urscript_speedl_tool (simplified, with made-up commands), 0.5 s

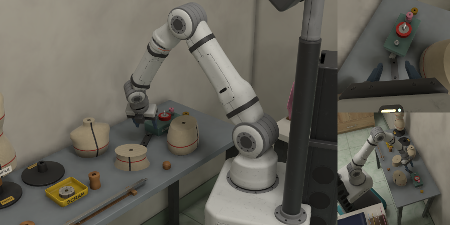R -108 915 1704, 13 87 48, 97 -1 -25, 62. Base. Camera 984, -1 45 89, 100 2 0

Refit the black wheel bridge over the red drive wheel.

speedl(in_tool([-0.044, -0.001, 0.072, 0.00, 0.00, 0.00]), a=5)
rq_move(161)
set_base([0.000, 0.000, 0.000])
